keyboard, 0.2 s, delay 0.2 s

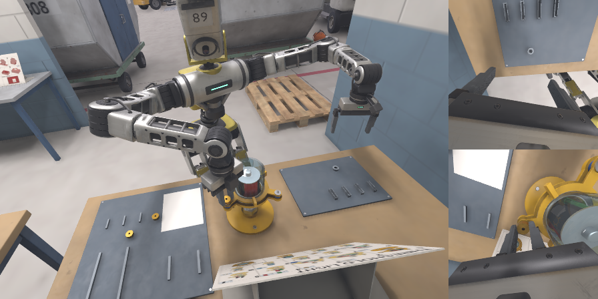R -46 518 414, 0 100 0, 75 0 66, 24. L 423 498 682, 0 100 0, -99 0 15, 110. Base. Camera 676, -6 63 78, 100 10 0

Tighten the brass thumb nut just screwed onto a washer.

R> e24 x24
